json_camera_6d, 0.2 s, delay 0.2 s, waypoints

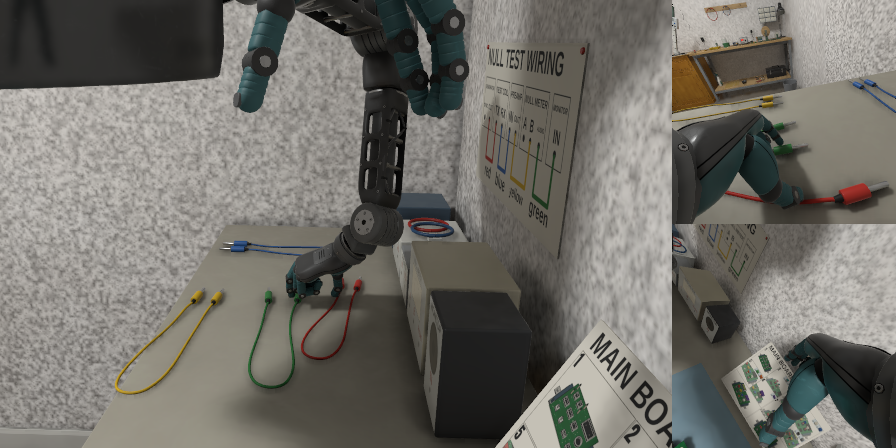R 5 -81 367, -1 99 17, 93 -5 35, 96, tips 15 -12 123, 21 106 124, 4 106 125, -13 107 122. L -45 135 1171, -6 74 67, 100 0 9, 47, tips 16 -4 123, 15 -89 124, 6 -43 75, -10 -40 66. Base. Camera 495, 2 -96 -30
{"right": {"position": [0.005, -0.081, 0.367], "rotation": [-0.358, -0.158, 0.920, 0.934, -0.053, 0.354], "gripper": 0.096, "thumb": [0.015, -0.012, 0.123], "index": [0.021, 0.106, 0.124], "middle": [0.004, 0.106, 0.125], "ring": [-0.013, 0.107, 0.122]}, "left": {"position": [-0.045, 0.135, 1.171], "rotation": [-0.067, -0.675, 0.735, 0.996, 0.000, 0.091], "gripper": 0.047, "thumb": [0.016, -0.004, 0.123], "index": [0.015, -0.089, 0.124], "middle": [0.006, -0.043, 0.075], "ring": [-0.010, -0.040, 0.066]}, "base": [0.000, 0.000, 0.000]}

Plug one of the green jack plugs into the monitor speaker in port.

{"right": {"position": [0.004, -0.080, 0.367], "rotation": [-0.358, -0.158, 0.920, 0.934, -0.053, 0.354], "gripper": 0.096, "thumb": [0.015, -0.012, 0.123], "index": [0.021, 0.106, 0.124], "middle": [0.004, 0.106, 0.125], "ring": [-0.013, 0.107, 0.122]}, "left": {"position": [-0.061, 0.133, 1.171], "rotation": [-0.067, -0.674, 0.736, 0.996, -0.001, 0.089], "gripper": 0.039, "thumb": [0.016, -0.008, 0.117], "index": [0.015, -0.084, 0.116], "middle": [0.006, -0.043, 0.073], "ring": [-0.010, -0.040, 0.066]}, "base": [0.000, 0.000, -0.001]}
